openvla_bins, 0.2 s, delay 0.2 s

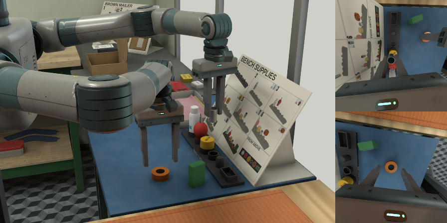R -21 136 1223, 2 92 38, -96 12 -25, 75. L 139 -2 1303, 1 92 39, -90 18 -40, 28. Base. Camera 656, -2 -92 -38

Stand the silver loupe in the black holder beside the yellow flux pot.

128 128 128 128 128 128 150 129 145 132 128 135 132 48 128 128 128
